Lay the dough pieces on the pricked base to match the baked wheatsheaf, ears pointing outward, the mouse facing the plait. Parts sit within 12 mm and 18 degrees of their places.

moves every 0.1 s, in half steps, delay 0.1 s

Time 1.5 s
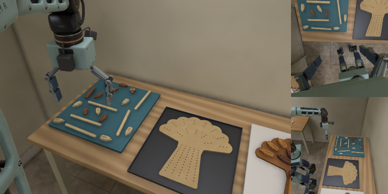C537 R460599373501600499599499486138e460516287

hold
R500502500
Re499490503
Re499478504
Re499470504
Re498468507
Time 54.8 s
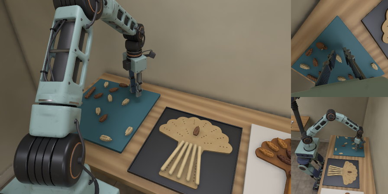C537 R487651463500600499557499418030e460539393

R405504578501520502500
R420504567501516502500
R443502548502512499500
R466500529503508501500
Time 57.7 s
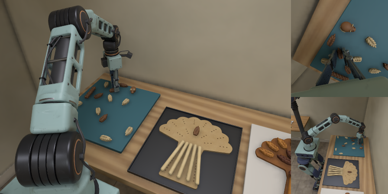C537 R465660481500600500545500411021e451554402

R500492500
R500476500
R504464499
R509460495
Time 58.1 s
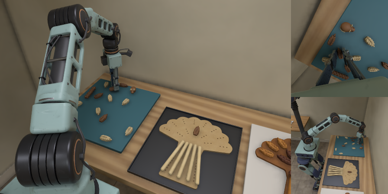C537 R465655481500600500545500411021e451552401

R522468484
R541480466
R563490450500498500500e518458472
R582496437
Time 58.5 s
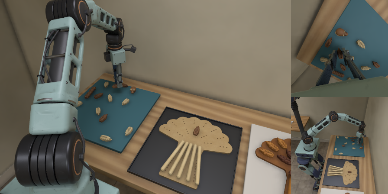C537 R474651474500600500546500411021e454544397

R591498427500498500500
R596498423
R596498423
R595500426499498498500
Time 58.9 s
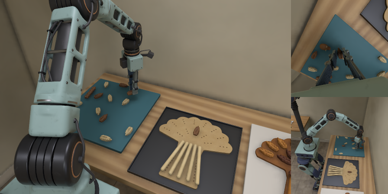C537 R494650458500600501546501411021e463535389

R597500425
R594500424498498501500
R595500426498498501500
R595502426499498498500
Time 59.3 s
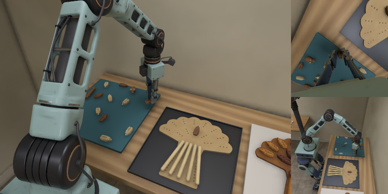C537 R515650441499600500548501412021e473530382

R596502423499498498500
R596506423
R595508426500498500500
R595510426
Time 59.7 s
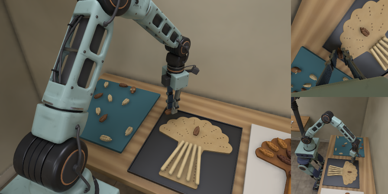C537 R536652424499600501549501413021e484529376

R596508423499498498500
R595508426
R585508434
R566506447
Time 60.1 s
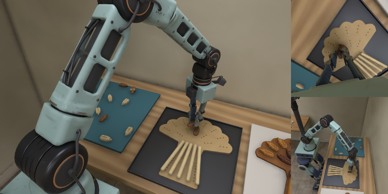C537 R556653408500600501550501413021e496531371

R546502462499498498500
R523500481
R510500492
hold
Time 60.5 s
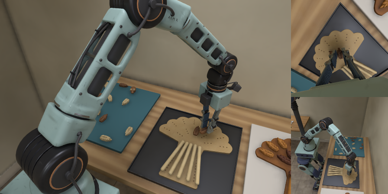C537 R562654402500600501551500414021e499532369

hold
hold
hold
hold
R499512498
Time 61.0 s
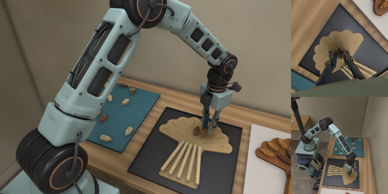C537 R562654402500600500551500414021e499532369

R501524497
R501532497
R500530500
R498520501
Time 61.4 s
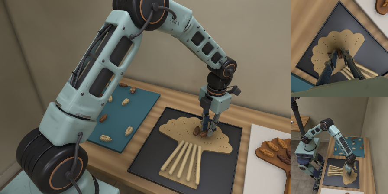C537 R562659402500600500551500414021e501534370

R499512503500500500503
hold
hold
hold
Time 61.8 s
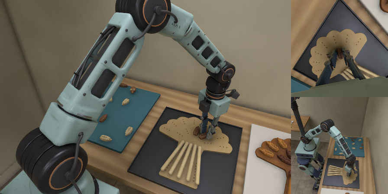C537 R562661402500600500551500414024e502535371

hold
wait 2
R500484500
R498468501
R492460503
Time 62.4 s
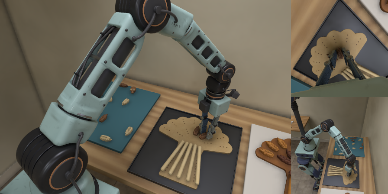C537 R562659402500600500551500414024e501533370

R484464508500500500505
R465472521
R440482534498498501500
R414488550498496501500e447480519
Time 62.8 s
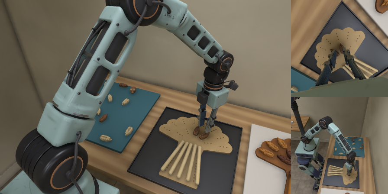C537 R557652406500600500551500414029e494529369

R396492560500496500500e439482520
R389496565500496500500
R385500564501494502500
R389500563
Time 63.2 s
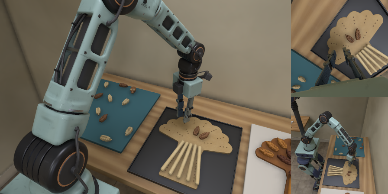C537 R534650419501600500554500416029e481525373

R389500563501496502500
R389500565500494500500
R387502565498494501500
R387502564499496503500
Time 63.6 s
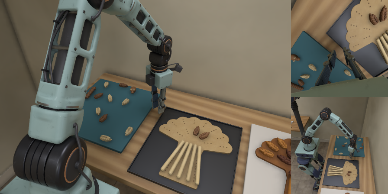C537 R510650433501600500557500418029e469525377

R387500564501496502500
R389500563501494502500
R387504565501494502500
R391506564502496499500
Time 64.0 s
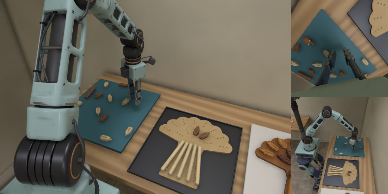C537 R485651447500600499560499420029e459528383

R387504564502496499500
R389504563501496502500
R391504562501494502500
R408504552
